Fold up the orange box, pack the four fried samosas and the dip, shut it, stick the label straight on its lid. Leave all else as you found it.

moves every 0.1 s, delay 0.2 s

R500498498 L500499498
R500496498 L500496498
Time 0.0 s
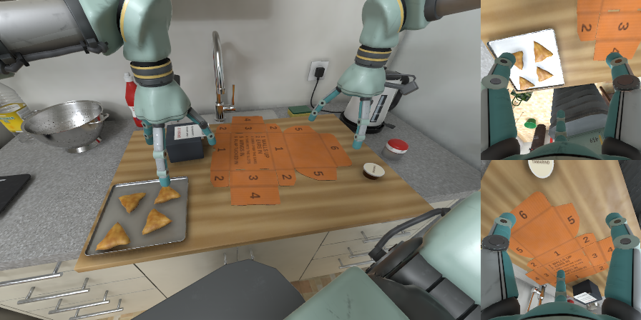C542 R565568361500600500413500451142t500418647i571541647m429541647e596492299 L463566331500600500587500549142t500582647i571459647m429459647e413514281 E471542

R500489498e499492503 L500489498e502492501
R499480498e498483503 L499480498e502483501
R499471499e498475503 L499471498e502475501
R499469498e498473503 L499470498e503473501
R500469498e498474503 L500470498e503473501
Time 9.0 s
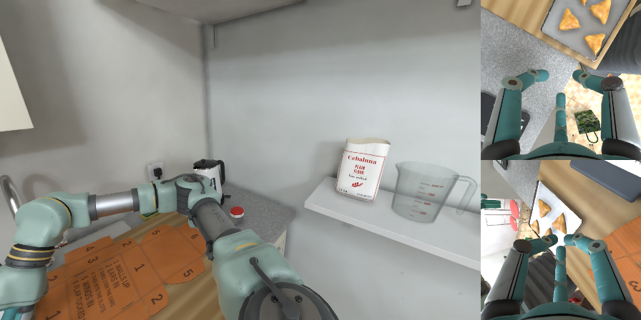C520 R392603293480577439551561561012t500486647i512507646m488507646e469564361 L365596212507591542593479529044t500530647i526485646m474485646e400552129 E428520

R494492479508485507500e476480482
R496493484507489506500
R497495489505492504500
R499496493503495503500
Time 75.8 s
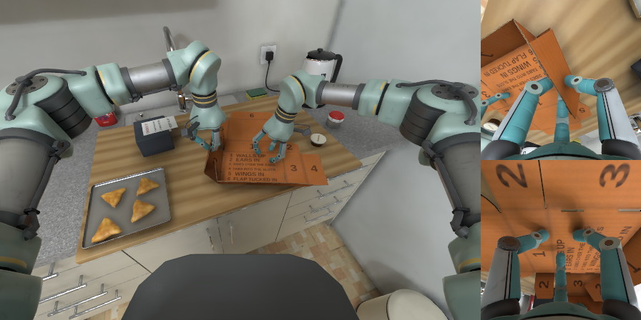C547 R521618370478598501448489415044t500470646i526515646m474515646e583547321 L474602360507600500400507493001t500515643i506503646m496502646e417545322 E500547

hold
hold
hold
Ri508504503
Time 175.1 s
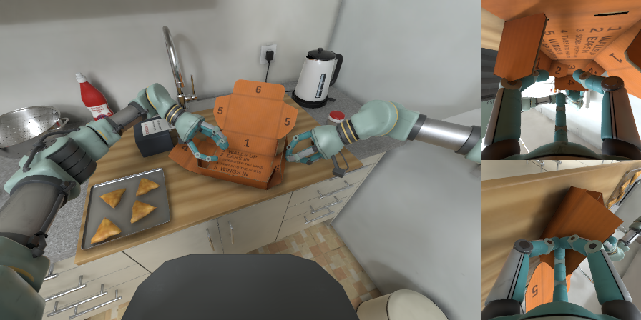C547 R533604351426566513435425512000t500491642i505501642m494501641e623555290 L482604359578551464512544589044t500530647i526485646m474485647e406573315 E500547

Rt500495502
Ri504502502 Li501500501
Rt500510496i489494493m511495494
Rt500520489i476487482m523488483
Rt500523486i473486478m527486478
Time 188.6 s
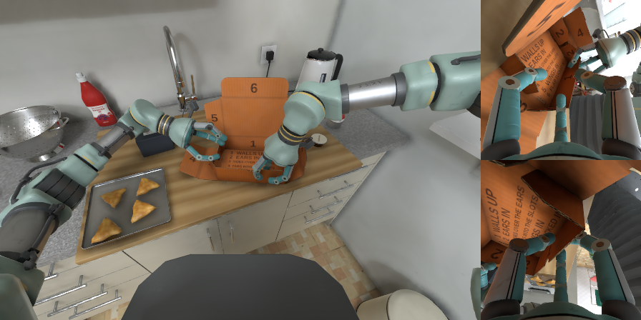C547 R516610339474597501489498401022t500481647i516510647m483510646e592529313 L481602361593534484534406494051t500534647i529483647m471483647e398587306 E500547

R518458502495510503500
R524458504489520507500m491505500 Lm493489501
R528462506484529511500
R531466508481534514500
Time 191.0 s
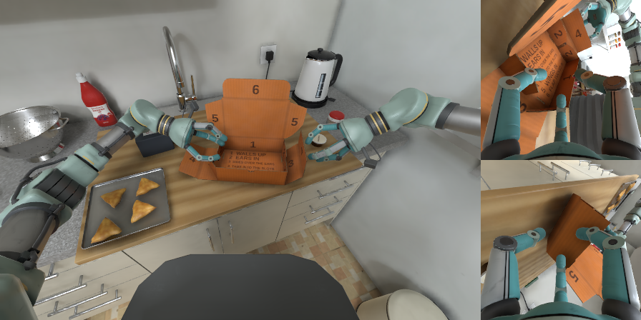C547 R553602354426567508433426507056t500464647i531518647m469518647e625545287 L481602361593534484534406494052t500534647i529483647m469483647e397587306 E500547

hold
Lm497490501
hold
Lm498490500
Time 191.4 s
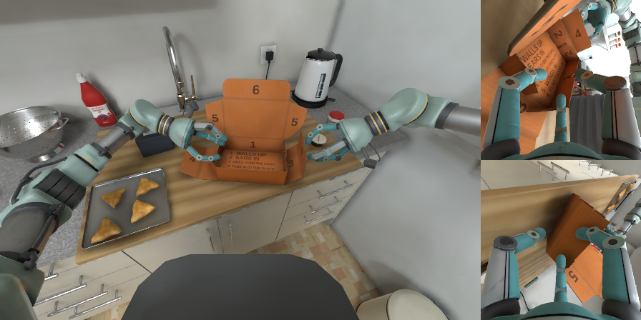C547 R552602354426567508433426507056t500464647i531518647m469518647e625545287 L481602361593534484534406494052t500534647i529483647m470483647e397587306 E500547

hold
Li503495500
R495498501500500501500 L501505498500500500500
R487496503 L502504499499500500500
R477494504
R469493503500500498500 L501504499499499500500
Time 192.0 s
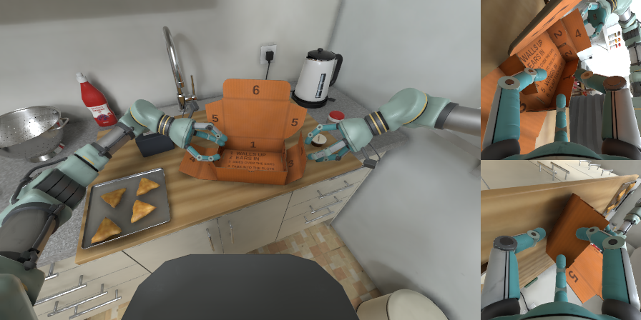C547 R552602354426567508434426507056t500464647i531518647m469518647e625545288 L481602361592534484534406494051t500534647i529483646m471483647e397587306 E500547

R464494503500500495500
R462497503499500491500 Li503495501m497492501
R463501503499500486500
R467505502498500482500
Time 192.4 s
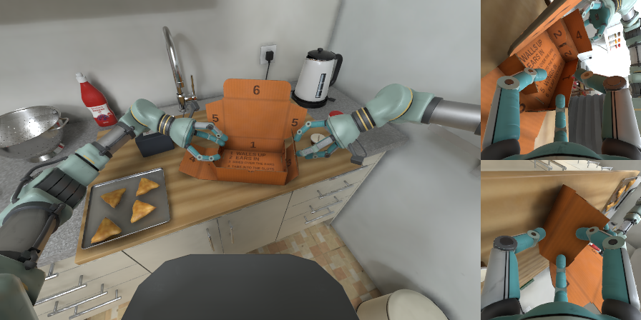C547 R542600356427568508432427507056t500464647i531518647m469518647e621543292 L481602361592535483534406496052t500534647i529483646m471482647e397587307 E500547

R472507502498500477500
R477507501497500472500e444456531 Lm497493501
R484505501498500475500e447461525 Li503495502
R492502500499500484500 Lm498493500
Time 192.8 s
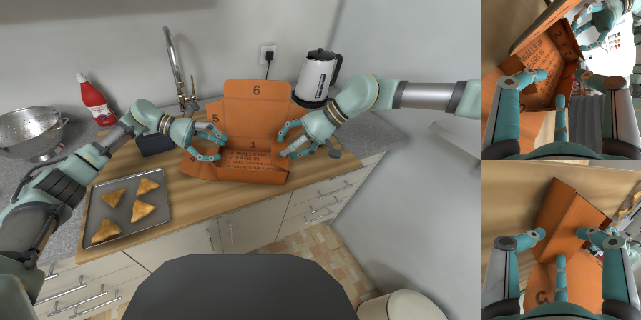C547 R531602357443582506419442509056t500464647i531518647m469518647e609533303 L482602361592535484534406496052t500534647i529483646m471482647e398587306 E500547

Lm498494500
L502504499500500500500
L502504499
Rt500501499m499500499 Li502494500
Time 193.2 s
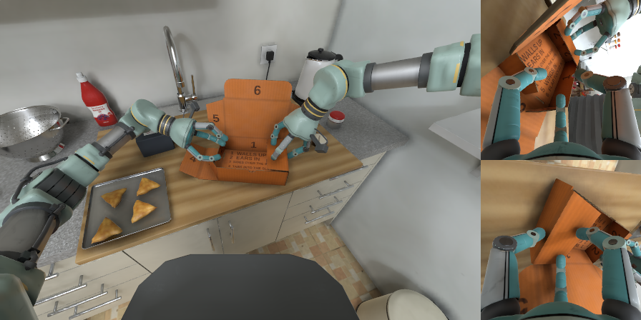C547 R528604357463593504408463510056t500463647i531518647m469518647e596522308 L482602361592534484534406496051t500534647i530484647m471483647e398587306 E500547

hold
hold
R500500499
Rm500500501 Li503493501
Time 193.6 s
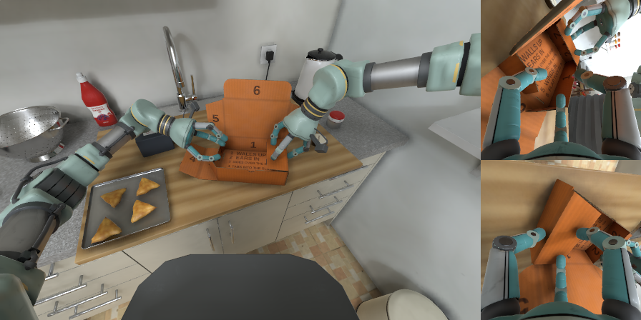C547 R528604357463593504408463510056t500464646i531518647m469518646e596522308 L482602361592534483534406496051t500534647i529484647m471483647e398587306 E500547

hold
Rt500500501 Lm497494500
hold
Rm501500500
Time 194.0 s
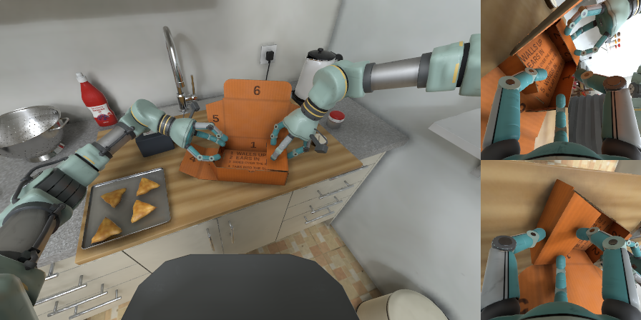C547 R528604357463593504408463510056t500464646i531518647m468518647e596523309 L482602361592534483534406496051t500534647i529483647m471483647e398587306 E500547

R500500499500500498500t500504500i496498500m504498500
R499504500499500488500t500513500i489494500m511494500e478496511
R498507501498500476500t500507500e458492518 Lm496494501
R497508501497500473500t500499500i489493500m511493500e452494520
R497508501498500477500t500496499i489493499m511493499e456496517
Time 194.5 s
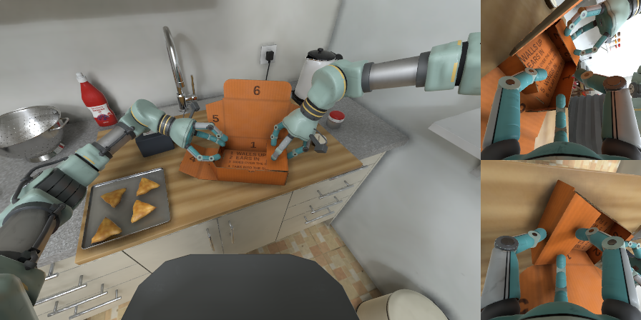C547 R528605357467594503406467510050t500467647i528517647m471517647e594522309 L482602361592535483534406495051t500534647i529483647m471483646e398587307 E500547

R499508500498500482500t500499499e466501513
R502507499499500484500t500516496i489493494m511493494e471503511 Li504493501
R503506498499500486500t500527490i480488485m520488485e474504509
R503505498499500487500t500532486i474484478m526484478e476505508
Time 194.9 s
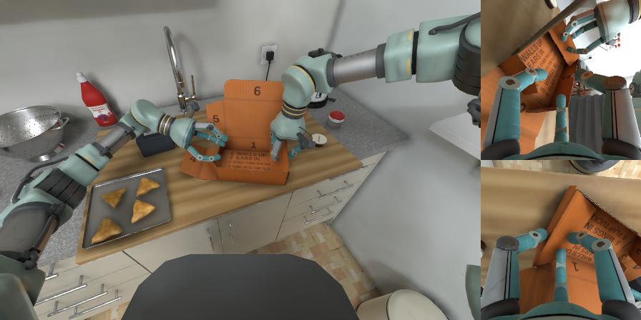C547 R528608358496600500401496510031t500467647i516510647m484510647e579519315 L482602361592534483534406495051t500534647i529483647m470483647e398587306 E500547

R502504499499500489500t500525487i481488484m519488484e481507507
R500503499499500492500t500523488i482491487m518491487e485508507 Li505493500
R501503499499500493500t500521489m518491488 Lm497494501
R502504499499500493500
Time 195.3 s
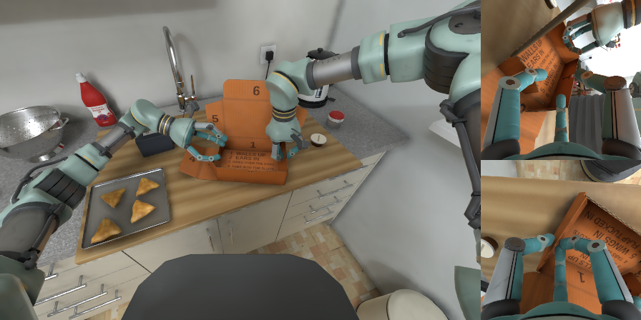C547 R530610358513599499401513510004t500481643i505502639m494502639e571520318 L482602361592535483534406495051t500534647i529483647m470483647e398587306 E500547

R502504499499499494500 Li505493501
R502504498500499495500t500520489i481490486m519490486e492507504
Re497508503
hold
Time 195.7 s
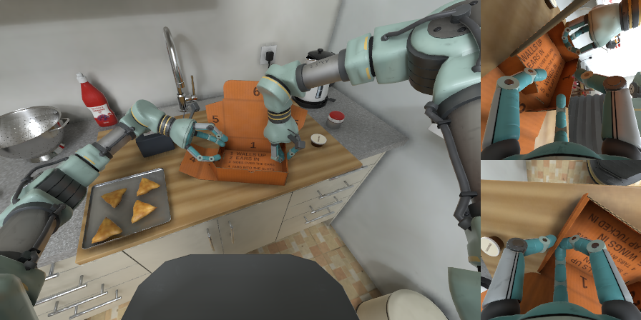C547 R531611358522598498403522510002t500484643i505502640m495502640e567521319 L482602361592534483534406495051t500534647i529483646m471483647e398587307 E500547

R502503499499500500500
hold
Li504493502
Lm498494501
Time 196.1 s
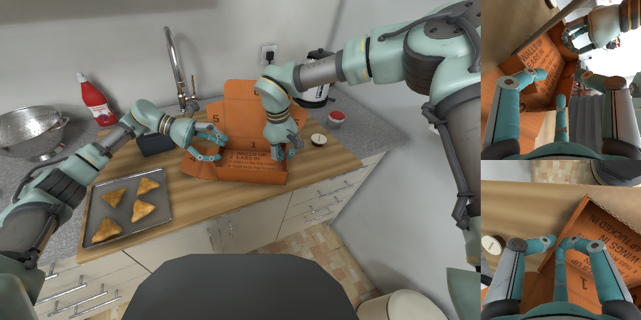C547 R531610358524597498403524510002t500484643i505503640m495503640e567521319 L482602361592534483534406495051t500534647i529483646m470483647e398587307 E500547

hold
hold
R501505499500500498500
R502507499500500497500
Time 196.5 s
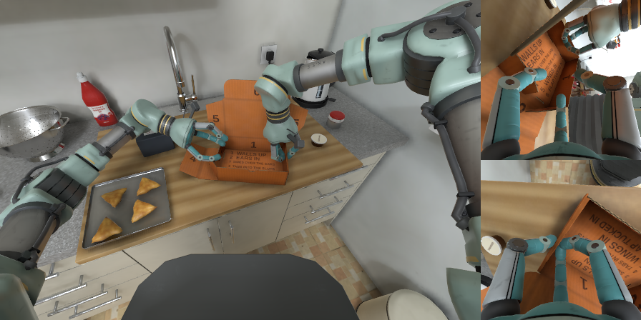C547 R531610358524597498403524510002t500485643i505503640m495503640e567521320 L482602361592534483534406495052t500534647i530483647m470483647e398587307 E500547

R502508499499499496500
R501509499499499496500e493511505 Li504494501
R501509499499500496500e495513505
R502510499499500497500e497514505
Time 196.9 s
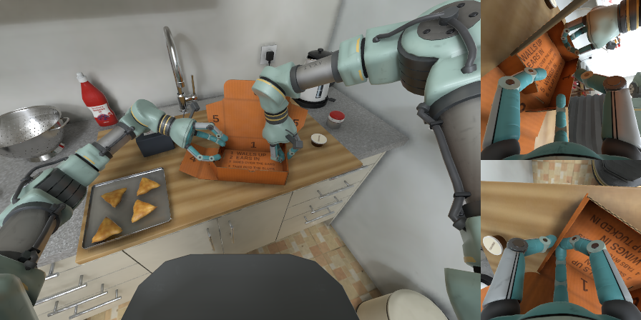C547 R531611358527596498404527510002t500485643i505503640m495503640e565522320 L482602361592534483534406495052t500534647i530483647m471483647e398587307 E500547

Lm498494500
Li503494500
hold
Lm497494500
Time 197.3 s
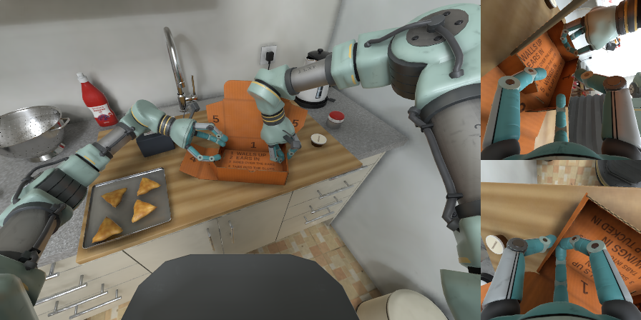C547 R531611358531595498405531510003t500484643i505503640m495503640e563524321 L482602361592534484534406495052t500534647i530483647m471483647e398587307 E500547

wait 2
L502501500i502494501
L502498500
Lm496494501
L501499500
hold
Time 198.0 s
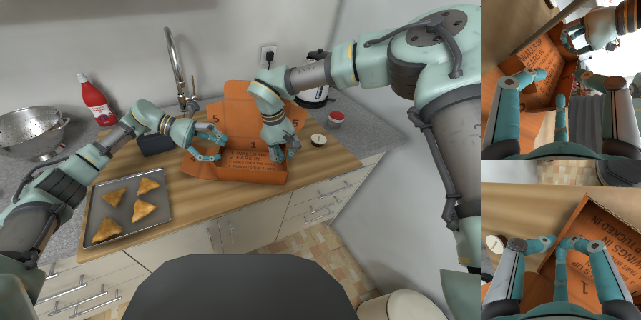C547 R531611358531595497405531510003t500484643i505503640m495503640e563524321 L482602361592534483534406495052t500534647i530482647m471482646e399587307 E500547

Li502497500m498498501
Li501498500
Li501499500m501500500
Li501499500m501501500
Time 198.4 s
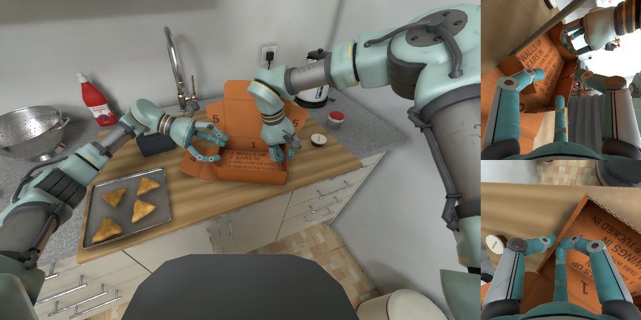C547 R531611358531595497405531510003t500484643i505503640m495503640e563524321 L482601361592534484534406495056t500534647i530480647m468479647e398587307 E500547

Li501500500
R502511498499499499500 Lm501502500
R503513498499499498500
R503515498499500498500 Li500500499m502502499
R503514499499500498500
Lm502501499
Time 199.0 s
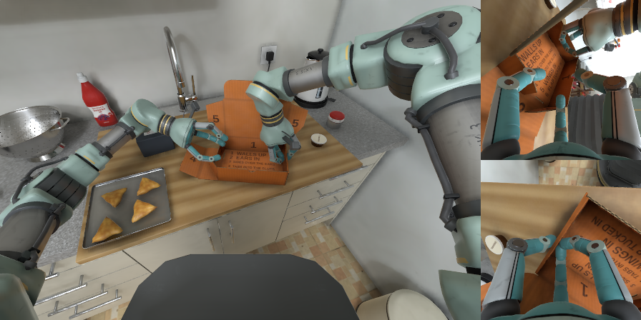C547 R531612358532595497406533509003t500484643i505503640m495503640e562524321 L482602361592534484534406496053t500534647i530482647m469482647e398587307 E500547

R503509498 Li501500501m501501500
hold
hold
hold
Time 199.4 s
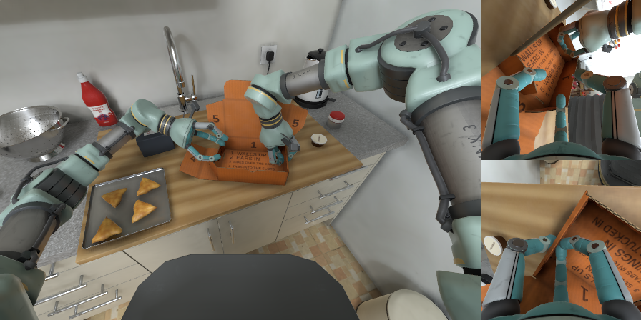C547 R531614358534594497406534509003t500484643i505503640m495503640e561525322 L482602361592534484534406495052t500534647i530482646m471483646e398587307 E500547

hold
L502499500i499500500
hold
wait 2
L507488487
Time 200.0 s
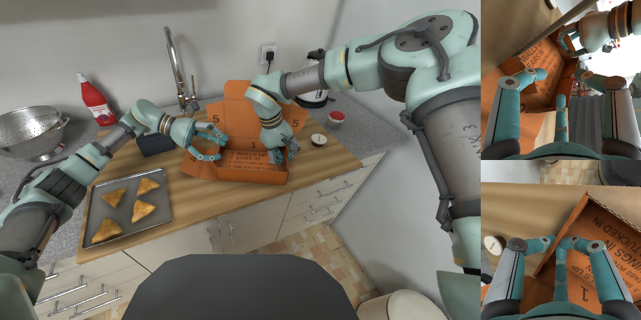C547 R531614358534594497406534509003t500484643i505503640m495503640e561525321 L482602361593534484534406496051t500534647i529483647m471483647e399587307 E500547

L514479474502501501500
L524481462513503507500
L533492456526506514500
L539502452535508518500
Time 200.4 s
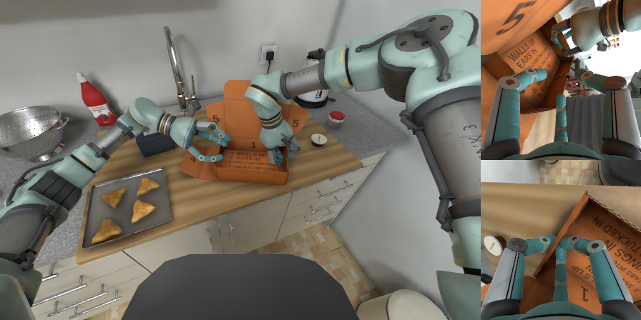C547 R531614358534594497406534509003t500484643i505503640m495503640e561525321 L485597356592535484535406494051t500534647i529483647m471483647e396587305 E500547

L541507451539509520500e501487507
L542509452539509520500e509485513
L544509456540509520500e524482522
L549509468540509520500e541477532
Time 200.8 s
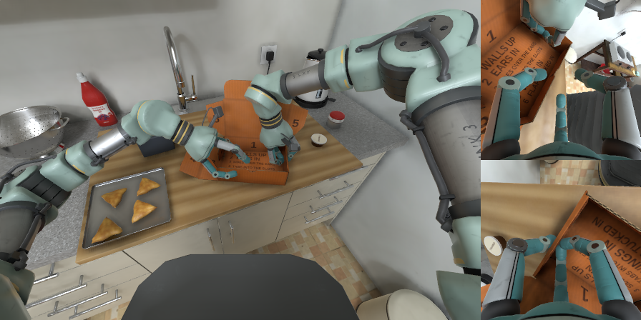C547 R531614358534594497406534509003t500484643i505503640m495504640e561525322 L498599339580560496552428453051t500534647i529483647m471483647e393583305 E500547

L554509482538509519500e558476537
L553509499526506513500
L548508511513503507500
L538507516
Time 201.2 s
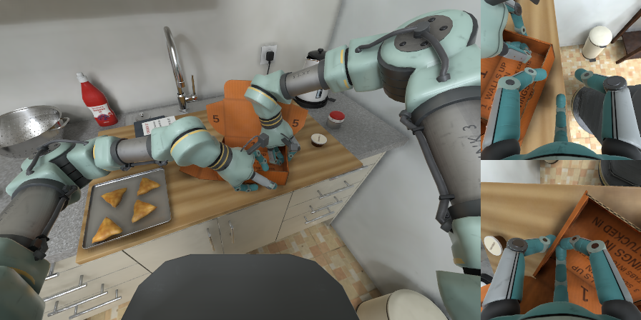C547 R531614358534594497406534509003t500484643i505503640m495504640e561525322 L515604329564574521556473422051t500534647i529483647m471483647e406576315 E500547

L529505513
L517502508
hold
hold
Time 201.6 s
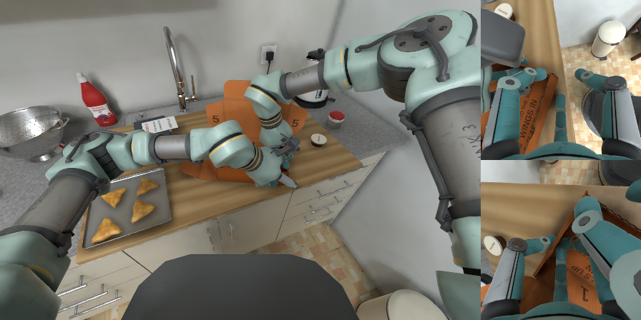C547 R531614358534594497406534509003t500484643i505503640m495504640e561525322 L528606334562575525556480420051t500534647i529483647m471483647e422574321 E500547

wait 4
L500500500
hold
hold
L500499499
hold
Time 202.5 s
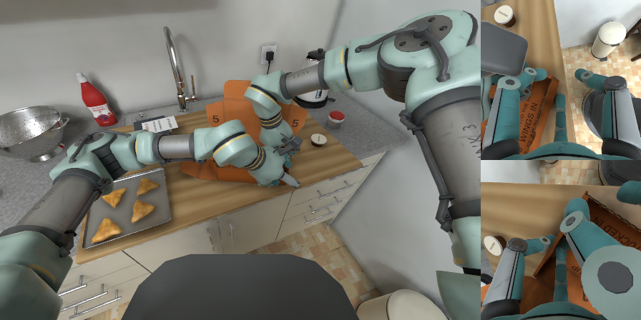C547 R531614358534594497406534509003t500484643i505503640m495504640e561525322 L529607335562574525556480420051t500534647i529483647m471483647e424574322 E500547

hold
L501501500
L500503500
L500505500
L501506500
L502508499
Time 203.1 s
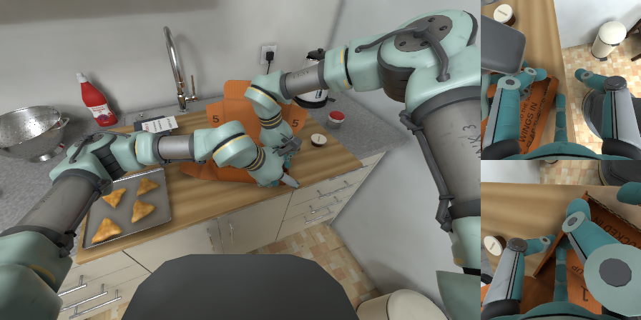C547 R531614358534594497406534509003t500484643i505503640m495504640e561525322 L529607335562574525556480420051t500534647i529483647m471483647e423575321 E500547

L502508499
L501506500
Li496498500
L500504500i495498500
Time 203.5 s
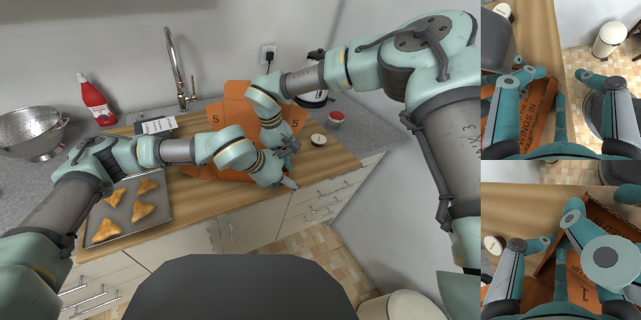C547 R531614358534594497406534509003t500484643i505503640m495504640e561525322 L529609335563574525556480420053t500534647i533484647m471483647e423576321 E500547

Li494497500
Li493497500
L500503499
L499499499i492496500
L498496499i491496499
L498496499i491495499
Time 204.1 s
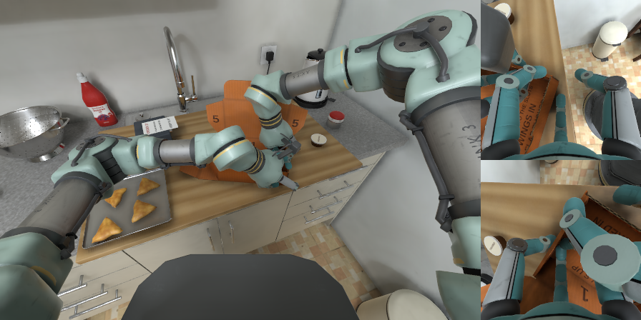C547 R531614358534594497406534509003t500484643i505503640m495504640e561525322 L529609335563574525556480419053t500534647i533485647m471483647e423577321 E500547

L498499499i491496499
L498502499i491496499
L498506499
L498509500i491496498
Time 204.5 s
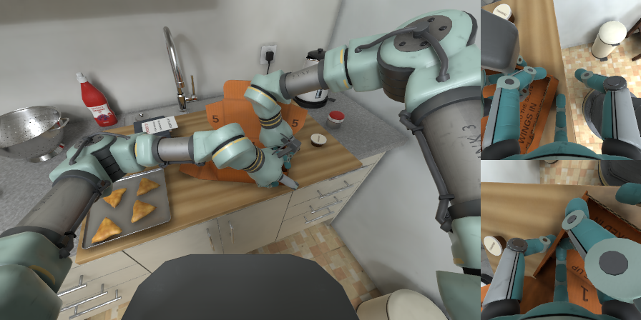C547 R531614358534594497406534509003t500484643i505504640m495504640e561525322 L528608335563574525556480419052t500534647i531483647m471483647e423575321 E500547

L498511500i490496498
L499511500i488495498
hold
Li486494499
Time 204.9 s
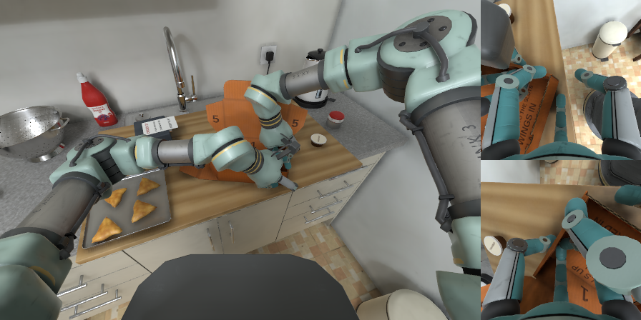C547 R531614358534594497406534509003t500484643i505504640m495504640e561525322 L528609335563573526555480419053t500534647i534485646m471483647e422577321 E500547

hold
Li484494498
Li483493498
L498509500
L498511500i482493498
L497512500i481492498
L497513499i480492498
